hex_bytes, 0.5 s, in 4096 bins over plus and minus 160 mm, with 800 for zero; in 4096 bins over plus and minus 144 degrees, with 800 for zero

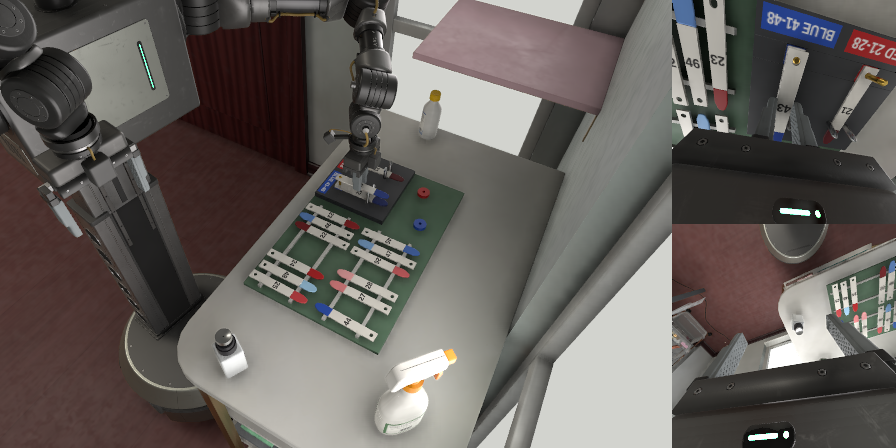R -338 548 487, 0 100 0, 63 0 78, 110. L 80 881 872, 1 100 0, 49 0 87, 20. Base. Camera 952, 2 77 64, 100 -2 0

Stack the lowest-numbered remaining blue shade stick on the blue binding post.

80080080080080080000080B7FC904800800800DAD800800800
